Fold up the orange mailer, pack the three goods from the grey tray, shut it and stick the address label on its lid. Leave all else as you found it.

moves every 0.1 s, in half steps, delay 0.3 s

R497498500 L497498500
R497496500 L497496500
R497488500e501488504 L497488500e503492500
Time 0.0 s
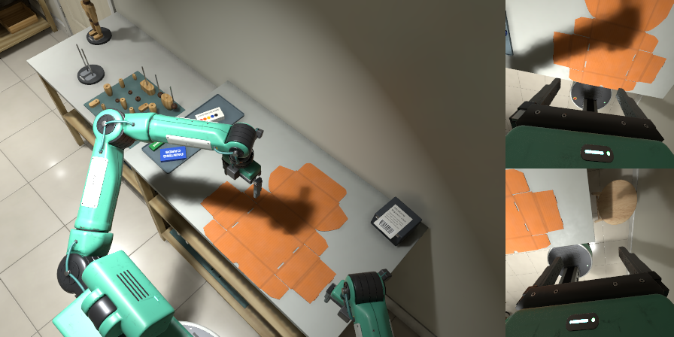C556 R574784323500600499574500433110e580743232 L504773418501600500575499433110e413732437

R497476500e501476504 L497476500e503480500
R496464499e501466504 L496466499e503468500
R496456499e501460504 L496458499e503462500
R499448499e501454504 L499448499e504456499
R499446499e501452504 L499446499e504456499
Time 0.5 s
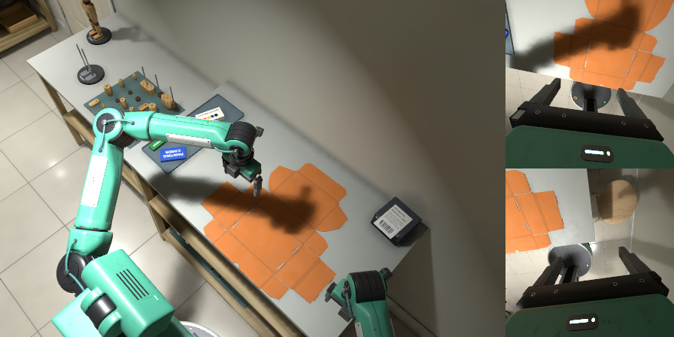C556 R574782323500600499574500433110e580741232 L504770418500600500575499433110e413730437

R497448500e501454504 L497448500e503456500
R497454500e501456504 L497454500e503458500
R497456500e501456504 L497456500e503458500
R497454500e501456504 L497456500e503458500
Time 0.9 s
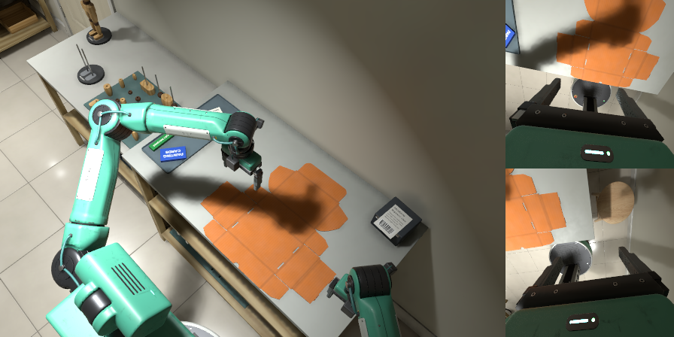C556 R574772323500600499574500433110e580732232 L504760418501600500575499433110e413720437

R497456500e501456504 L496458499e501460501
R497456500e501456504 L496456499e503460500
R496458499e500456503 L497458500e503460500
R496458499e500458503 L497460500e504462501
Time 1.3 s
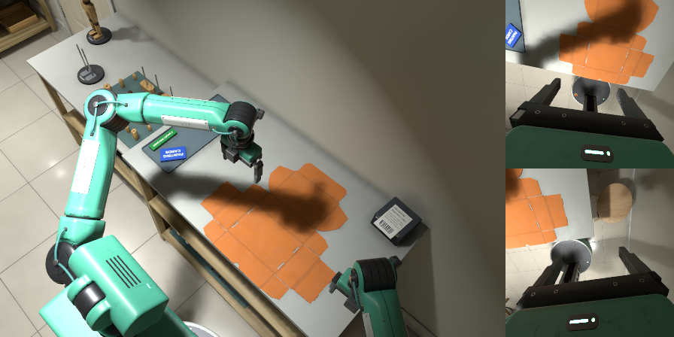C556 R574762323500600499574500433110e580723232 L504751418501600500575499433110e413711437

R499458499e501458504 L497458500e504462501
R499456499e501458504 L497456500e503460500
R497456500e501458504 L497456500e503460500
R496456499e501458504 L496458499e503462500
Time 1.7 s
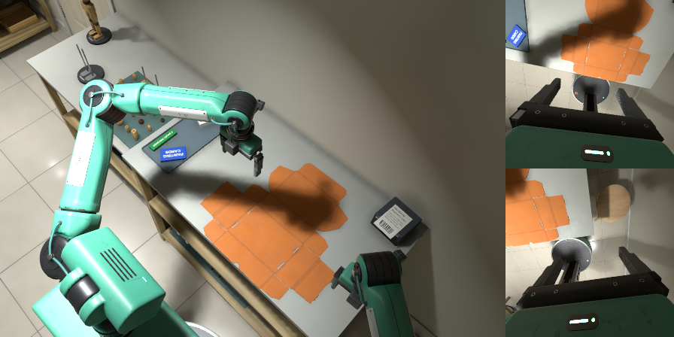C556 R574754323500600499574500433110e580714232 L504742418501600500575499433110e413702437

R497458500e501458504 L496458499e503460500
R497458500e501458504 L496458499e503460500
R497458500e501458504 L497458500e504462501
R496458499e501458504 L497458500e504462501
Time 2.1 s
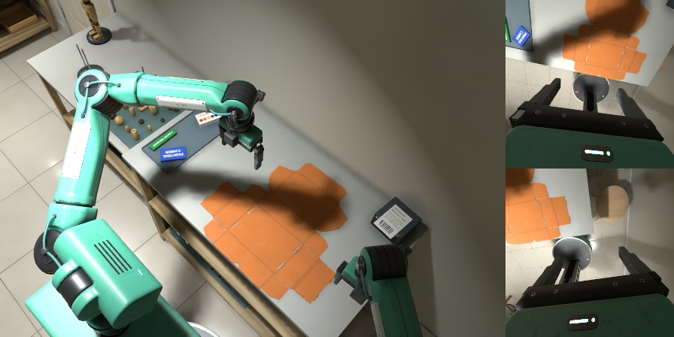C556 R574745323500600499574500433110e580705232 L504733418501600500575499433110e413694437

R496458499e501458504 L497458500e504460501
R497462500e501458504 L496464499e503462503
R497472500e501464504 L496474499e503470503
R497486500 L497486500e503486503
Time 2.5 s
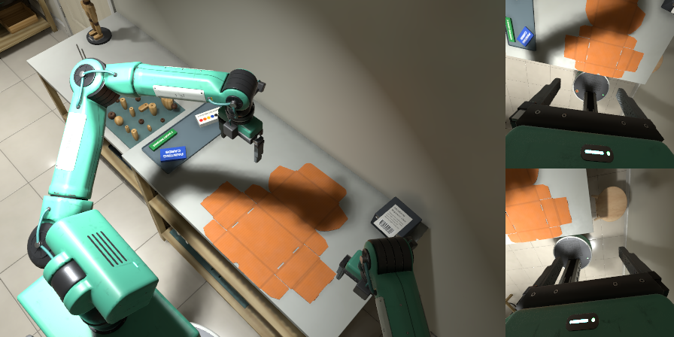C556 R574737323500600499574500433110e580697232 L504725418501600500575499433110e413685437

Le503496500
hold
hold
hold
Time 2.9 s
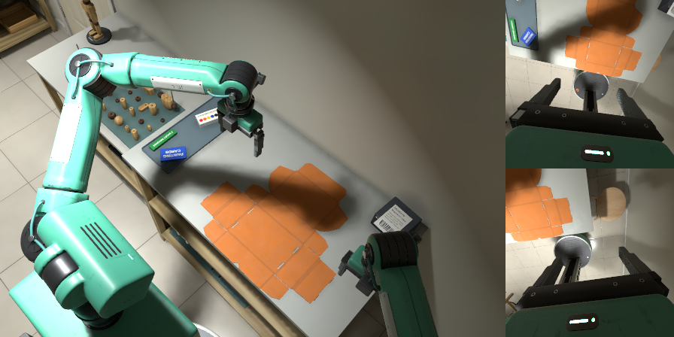C556 R574731323500600499574500433110e580690232 L504719418501600500575499433110e413679437

hold
R496496499 B502504496
B509514485
B518527470
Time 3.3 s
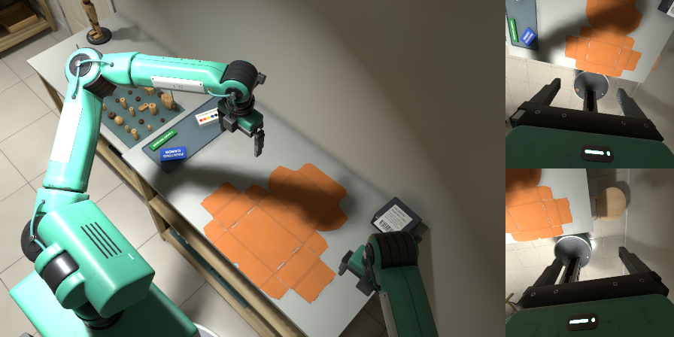C556 R574731323500600499574500433110e580690232 L504719418501600500575499433110e413678437

B525537459
B527541455
B525538459
B518528470
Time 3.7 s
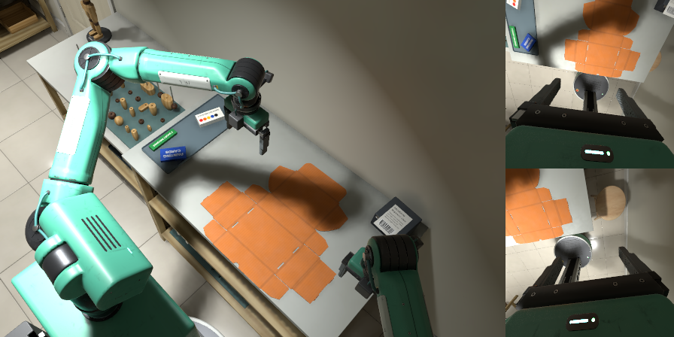C556 R573731322500600500570500429110e575690232 L509719421501600500570500429110e417678444

B508513485
hold
hold
hold
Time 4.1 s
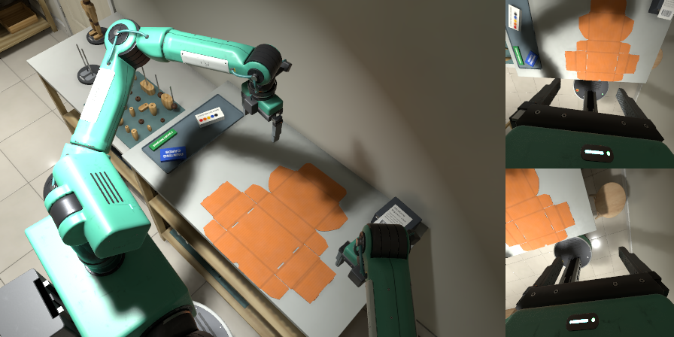C556 R571731327500600499563499422110e563690234 L517720432500600499563499422110e431678463

hold
hold
hold
hold
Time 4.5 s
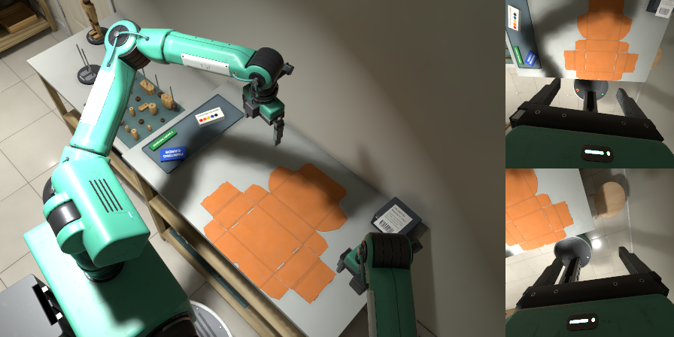C556 R571731323500600500562500422110e562690233 L518719428501600500563500422110e432678463

hold
hold
hold
E507504
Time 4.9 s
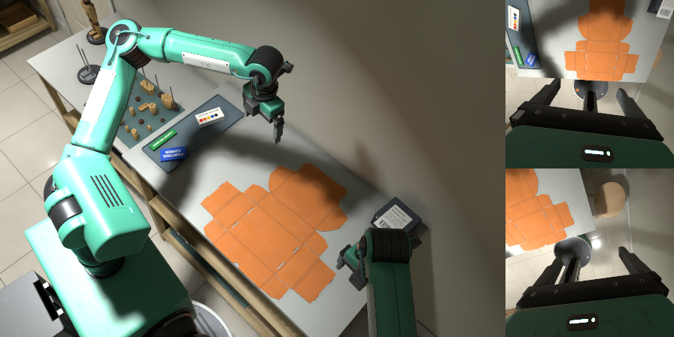C556 R571731325500600499562500422110e562690234 L518719430500600500563499422110e431678463

E529518
E559537
E583553
E589556
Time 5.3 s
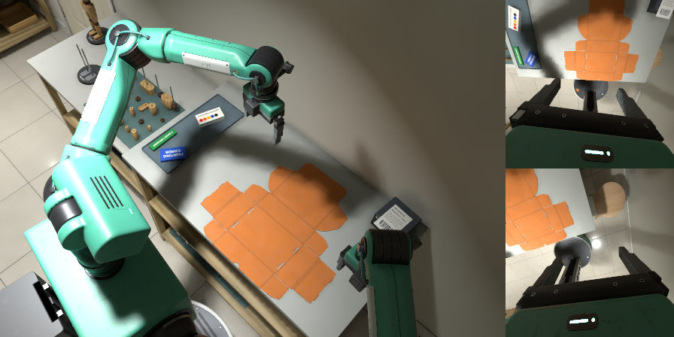C556 R571731325500600499562500422110e562690234 L518719429500600500563499422110e432678463

E571545
hold
hold
hold
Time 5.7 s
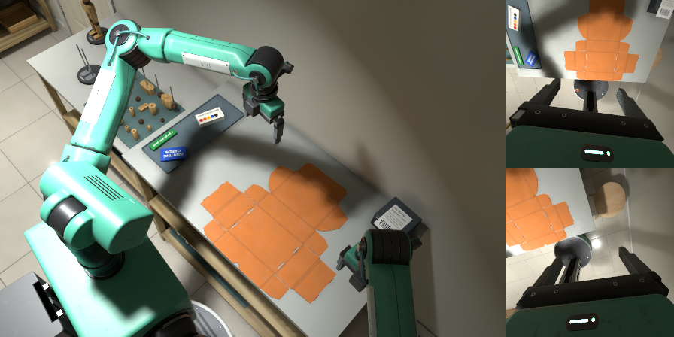C556 R571731324500600499562500422110e562690234 L518719429500600500563499422110e431678463

hold
hold
hold
hold
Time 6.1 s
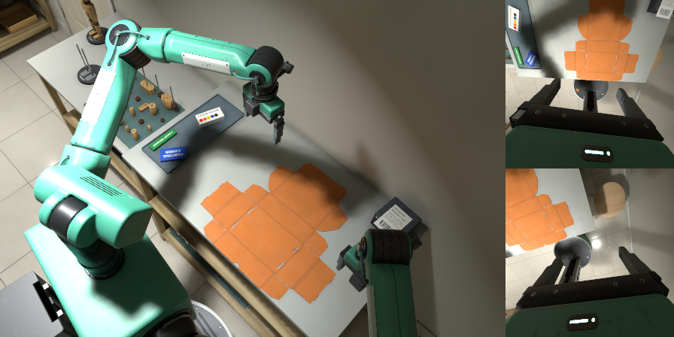C556 R571731324500600499562500422110e562690234 L518719429500600500563499422110e431678463

hold
L497500495497498499500
L499504487492496498500
L501506477486492499500e504506503
L503508469481488499500e504506503
L506508458474484499500e504510503
L507510448467478498500e503516505
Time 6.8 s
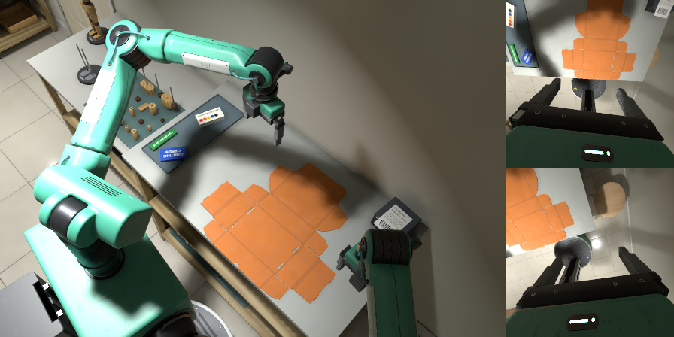C556 R571731324500600499562500422110e562690234 L518720427501600496564496423110e432679464

L509506442462474501500e502518508
L511500434455468502500e502518508
L513494429450464505500e502520508
L515486425446460510500e501524511
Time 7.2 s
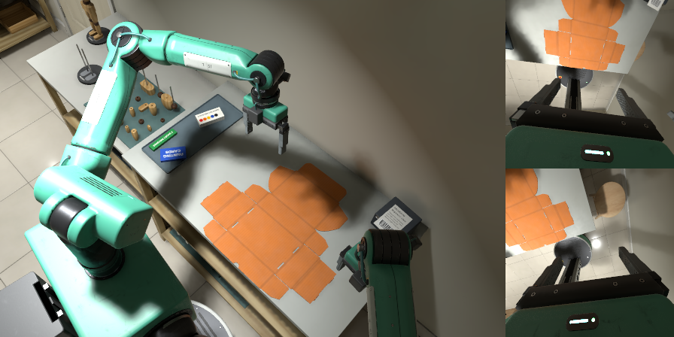C556 R571731324500600499562500422110e562690234 L520722418504597476574481435110e432681464

L519476423440454515500e503526510
L523464427435450523500e501528511
L530456435429446529500e501530511
L538444444424442536500e500530512
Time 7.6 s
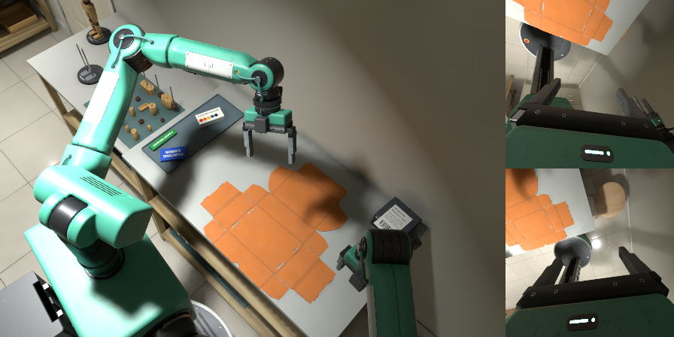C556 R571731325500600499562500422110e562690234 L524720403509583444589468467110e432684466

L545440461420440545500e500532512
L553436480414440555500e500534512
L560438501411440562500e500536512
L568446524408440568500e498540513
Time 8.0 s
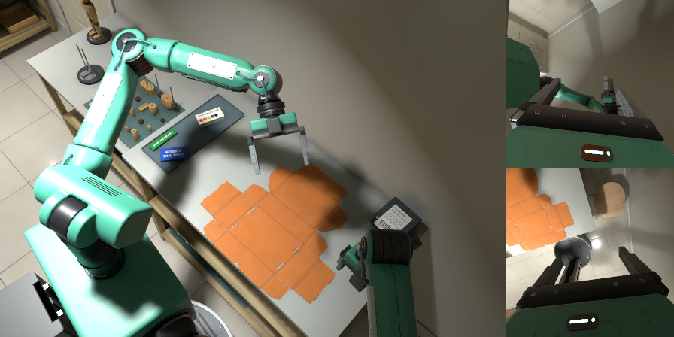C556 R571731325500600499562500422110e562690234 L531710390522549416597487518110e431689468

L574460546404442575500e500542512
L576480565401444581500e497540511
L573506581398446585500e494536510
L570534592396448588500
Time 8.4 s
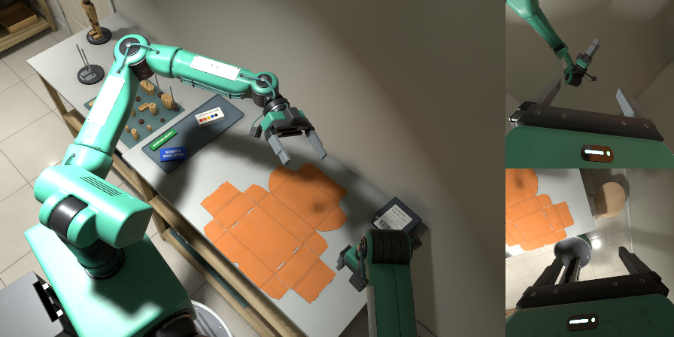C556 R571731325500600499562500422110e562690234 L545699392548508413573552545110e430695471

L560562599393450592500
L547592600392450593500
L530618591393452592500
L509640577395452591500
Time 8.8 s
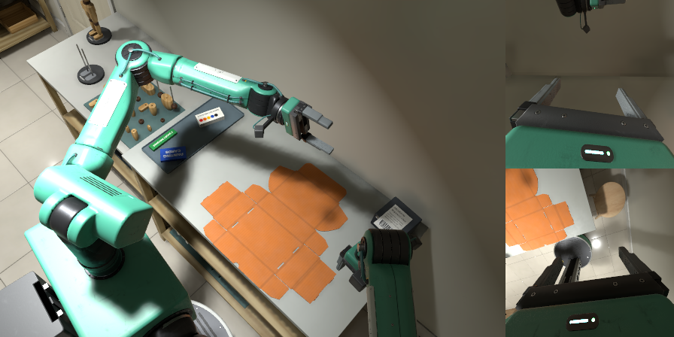C556 R571731325500600499562500422110e562690233 L561702409579492439510600500110e429703473

L489652561400452591500e494536506
L465668545404454591500e490538506
L447666544423454583500e485536506
L430660555448452575500e481538506
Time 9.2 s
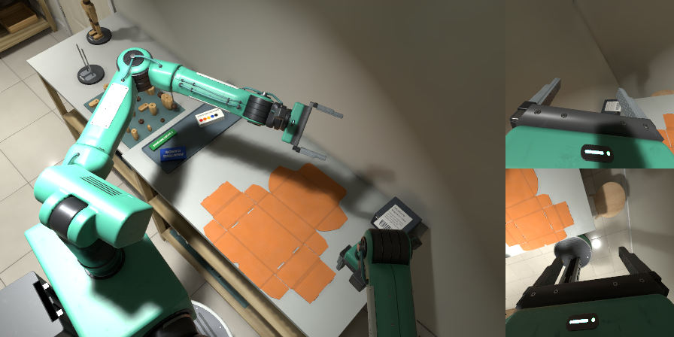C556 R571731325500600499562500422110e562690233 L566729427593517469465559427110e427710475

L417644560466452570500e477538508
L405634556471452567500e475540505
L399618550475452562500e479536503
L396606543481452559500e479528503
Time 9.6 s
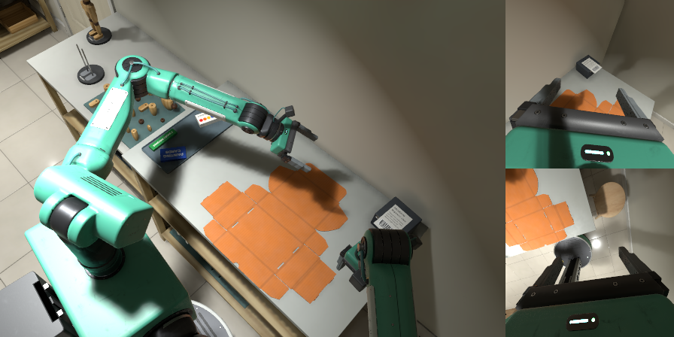C556 R571731325500600499562500422110e562690234 L555763438581556482481496402110e423719476

L396592536485454554500e480526502
L398578530487458551500e482526501
L400564526490460547500e482520501
L406552521494464542500e482518501
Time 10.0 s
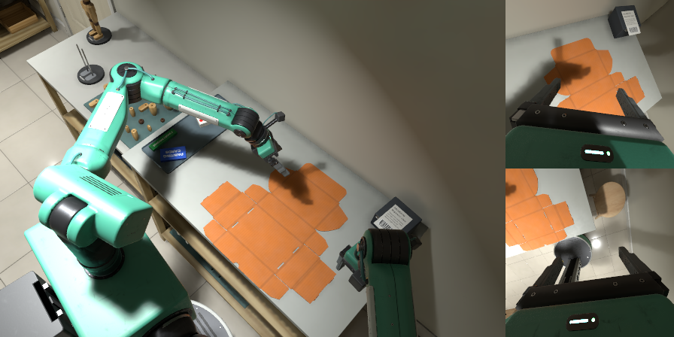C556 R571731325500600499562500422110e562690233 L534787448553584493522479405110e416726477

L411542518497468539500e484520500
L421534515498472533500e490518499
L432526510500476528500e493510499
L445520508499480523500e493512499
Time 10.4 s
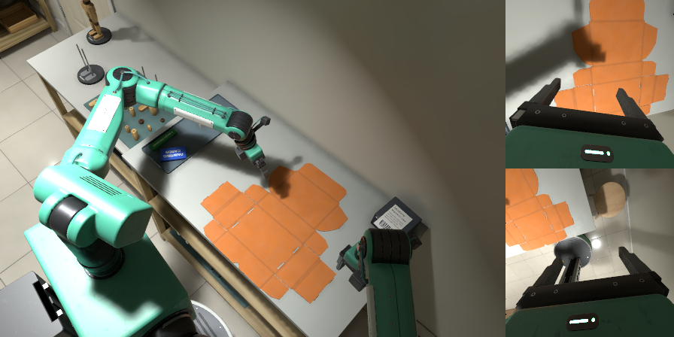C556 R571731325500600499562500422110e562690234 L514801453524597498554485417110e412731478

L455514505499484519500
L466508505501488513500
L479504503500492509500
L488502500
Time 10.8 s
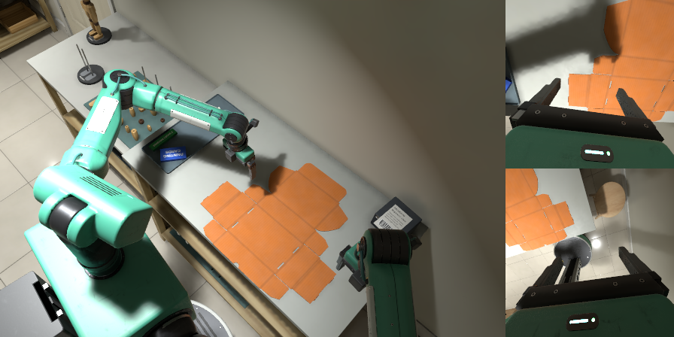C556 R571731325500600499562500422110e562690234 L500806456505600499569496428110e408734477

hold
hold
hold
hold
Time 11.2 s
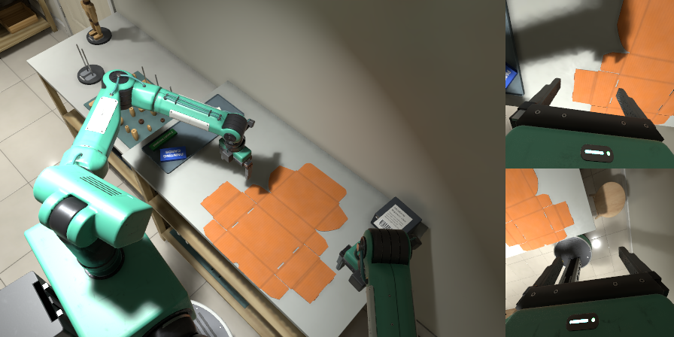C556 R571731325500600499562500422110e562690234 L497808456500600500572500431110e408734477

hold
L497496499
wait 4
R494502506502502503500
R487506514506506506500
R480508525509512511500
R472510536512516516500
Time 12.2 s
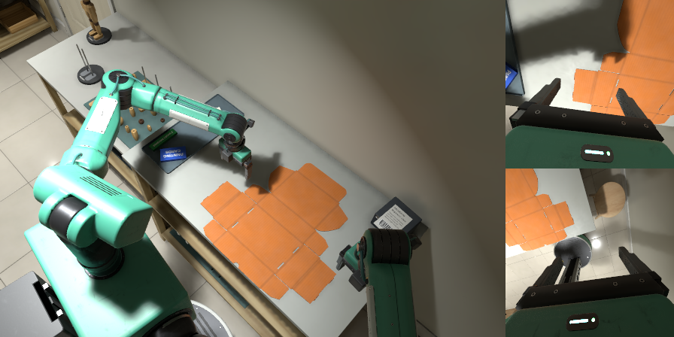C556 R571731325500600499562500422110e562690234 L497807456500600500572500431110e407734478

R466514546514522522500e508496518
R460516555516528528500e509496520
R453512563517534534500e512500521
R447510573518540540500e515506526
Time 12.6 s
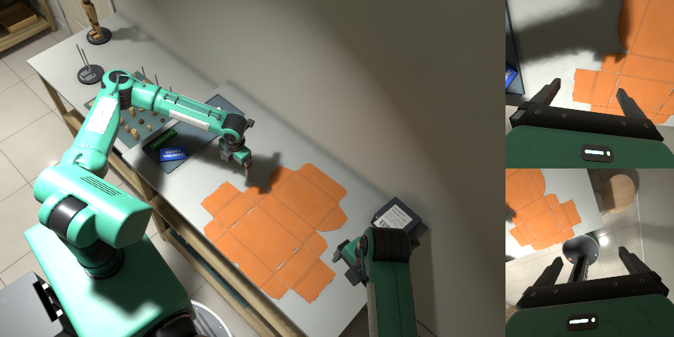C556 R568733330492600505556509418110e563691235 L497807456500600500572500431110e407734478

R445506582518548547500e516508528
R447502589515556556500e518510531
R451494596510562563500e519510533
R457490602507568570500e519512538
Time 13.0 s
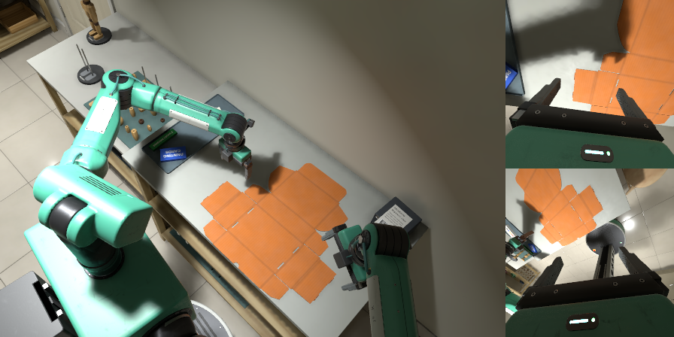C556 R559736343472594521531529409110e565690239 L497807456500600500572500431110e407734477

R468486605502572577500e521520537
R484484606497578584500e520520539
R503488606492582592500e521524541
R523496606486584597500e521526541
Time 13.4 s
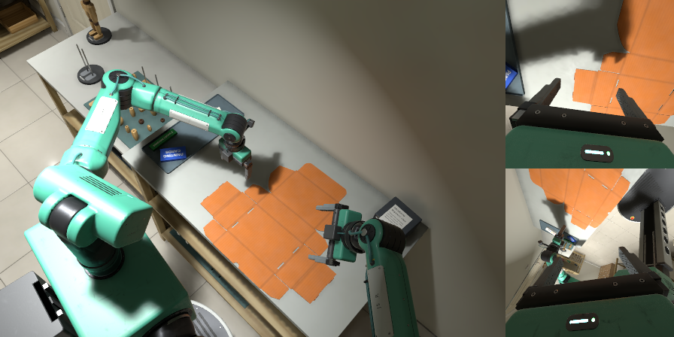C556 R549736363449574545474537411110e569692246 L497807456500600500572500431110e407734477

R545508601482586602500
R565528592476590605500
R580550581472592610500
R590572566470594611500
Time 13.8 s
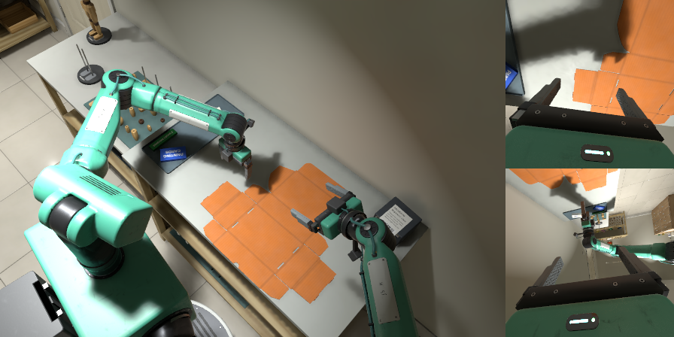C556 R549734386446542573418494443110e573696254 L497807456500600500572500431110e407734477

R588592551470594611500
R579602538470594611500
R560602528472594610500
R535598522473592607500e509528566
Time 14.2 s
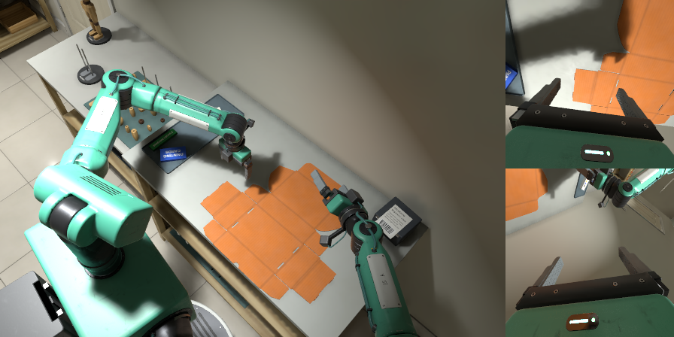C556 R565743404476527593434425505110e577703263 L497807456500600500572500431110e407734477

R510598513473590603500e507526570
R492596502472588596500
R483594486471586587500
R490588469469586575500
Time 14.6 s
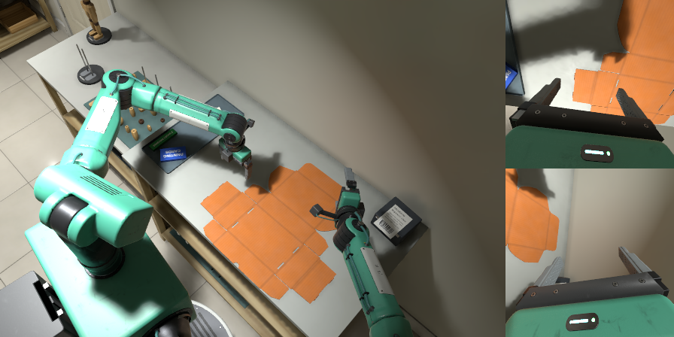C556 R578764411511543590522411540110e579710274 L497807456500600500572500431110e407734478

R500582452467584564500e500540537
R509574442469580554500e499546523
R512566436469574547500e499546514
R511554434470566540500e498540513
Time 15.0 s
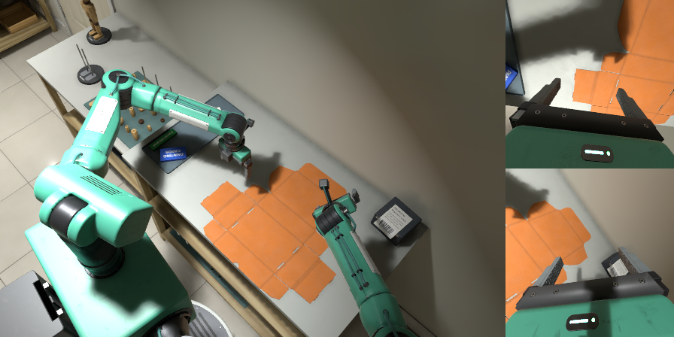C556 R576784409524572565588456517110e580717286 L497807456500600500572500431110e407734478

R504544434470560536500e498536508
R497536437471554530500e497538506
R492528445474546526500e497532506
R490522453476538523500e497526506
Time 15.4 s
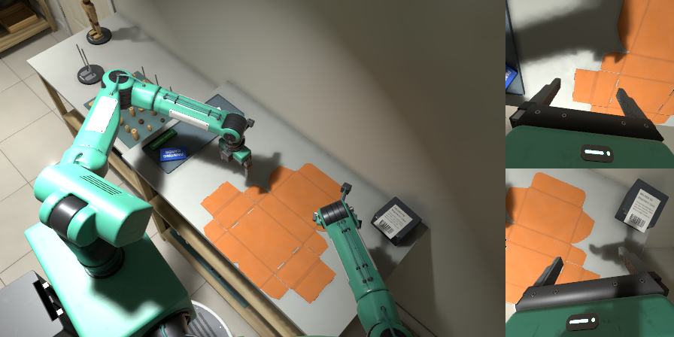C556 R579799397520592533595489471110e580726289 L497807456500600500572500431110e407734478

R489516460480530518500e497522504
R490510469486524515500e497518504
R492506477490516510500e498514501
R495502487494510506500
